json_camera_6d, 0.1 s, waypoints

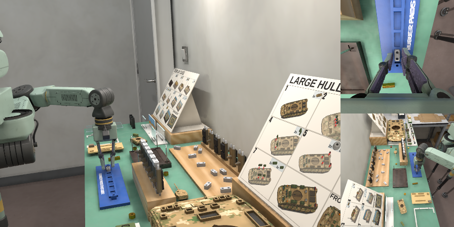R -233 183 1210, 5 98 21, -97 10 -24, 22. Base. Camera 1275, -6 -97 -22
{"arm": {"position": [-0.233, 0.183, 1.210], "rotation": [0.252, 0.195, -0.948, -0.967, 0.099, -0.237], "gripper": 0.022}, "base": [0.000, 0.000, 0.000]}

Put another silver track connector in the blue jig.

{"arm": {"position": [-0.234, 0.165, 1.206], "rotation": [0.253, 0.203, -0.946, -0.966, 0.106, -0.235], "gripper": 0.022}, "base": [0.000, 0.000, 0.000]}
